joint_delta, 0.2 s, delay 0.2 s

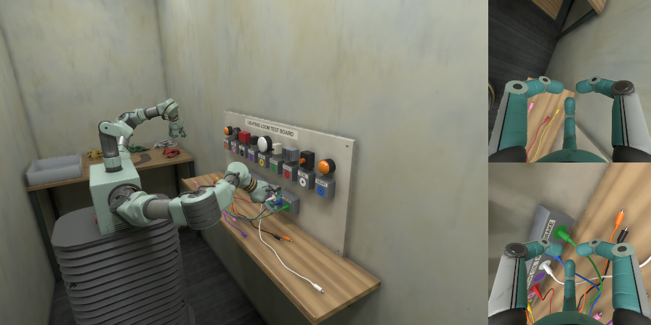R joints 122 63 -114 116 -137 74 44, 583 -351 121, 72 -5 -69, -69 6 -72, 23, tips 0 -20 133, 17 10 133, -16 10 133. L joints 158 57 -129 104 -141 135 40, 435 483 283, 29 51 -81, 40 71 58, 22, tips 0 19 133, 16 -10 133, -17 -9 133. Torso joints 216. Base. Camera 4 -1182 640, 44 84 -31, 88 -48 -4

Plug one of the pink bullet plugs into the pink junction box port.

R540402497569440710664499t500500500i500500500m500500500 L499500500499500499500499t500500500i500500500m500500500 B500500500
